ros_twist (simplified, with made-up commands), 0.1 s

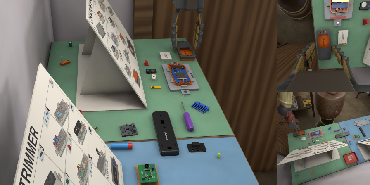R 269 -545 846, 0 1 -100, 97 -22 -1, 62. Base. Camera 839 571 1418, -29 -80 -53, -94 33 2

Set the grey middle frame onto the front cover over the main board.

twist: {linear: {x: 0.004, y: 0.002, z: -0.035}, angular: {x: 0.00, y: 0.00, z: 0.00}}
gripper: {position: 0.062}
cmd_vel: {linear: {x: 0.000, y: 0.000}, angular: {z: 0.00}}
